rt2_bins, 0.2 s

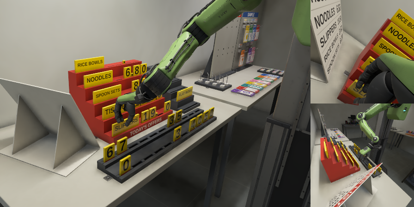R 240 -539 112, 1 -14 -99, 6 -99 14, 18, tips 15 30 124, 24 63 126, 6 63 125, -10 40 65. Base. Camera 821 100 526, -71 -60 -36, -66 74 7

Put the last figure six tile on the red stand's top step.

0 157 149 129 136 130 124 208 128 128 128 128 128 128 128 128 128 128 128 128 128 128 128
